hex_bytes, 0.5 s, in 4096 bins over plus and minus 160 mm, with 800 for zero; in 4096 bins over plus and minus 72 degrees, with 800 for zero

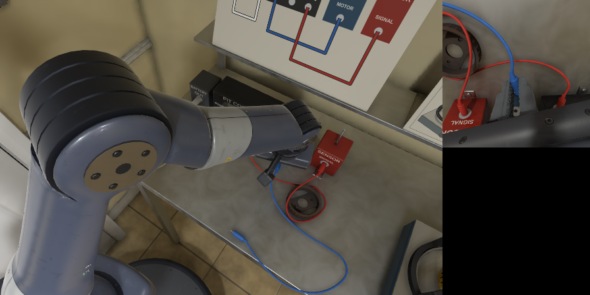R 135 608 339, 6 98 21, -96 -1 29, 11. Base. Camera 671, -1 84 54, 100 1 0

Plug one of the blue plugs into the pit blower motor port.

67B79C8DF8597FD99CFFF800800800
